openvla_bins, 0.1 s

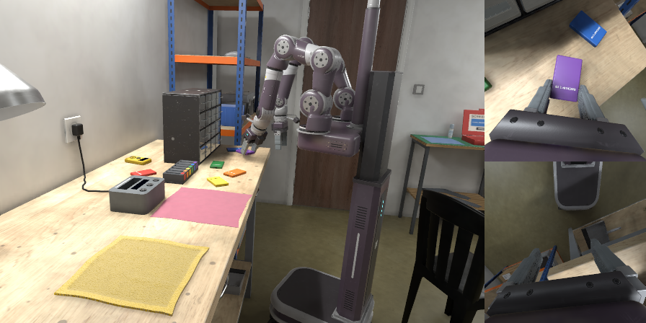R 201 -83 1711, 5 97 24, -39 24 -89, 94. L 30 -52 1554, -30 69 66, 81 -18 56, 51. Base. Camera 562, 4 -96 -27

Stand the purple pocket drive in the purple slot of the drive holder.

128 128 128 128 128 128 255 128 126 116 132 120 111 111 128 128 128
